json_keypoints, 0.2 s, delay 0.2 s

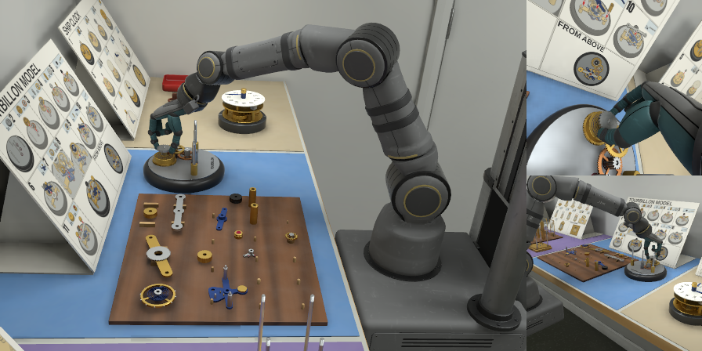R 536 -219 914, 4 8 -100, 88 -48 0, 14, tips 13 22 104, 13 58 105, 5 38 52. Base. Camera 426 936 1477, -8 -88 -47, -100 6 6
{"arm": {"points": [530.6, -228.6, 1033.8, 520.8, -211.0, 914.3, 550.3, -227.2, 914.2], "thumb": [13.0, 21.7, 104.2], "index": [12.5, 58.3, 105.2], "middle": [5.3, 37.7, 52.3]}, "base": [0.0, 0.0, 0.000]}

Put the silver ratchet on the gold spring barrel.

{"arm": {"points": [530.4, -228.5, 1034.1, 519.4, -210.1, 914.6, 551.4, -227.7, 914.5], "thumb": [12.7, 19.4, 104.5], "index": [12.4, 60.9, 105.5], "middle": [5.4, 37.7, 52.2]}, "base": [0.1, 0.0, 0.000]}
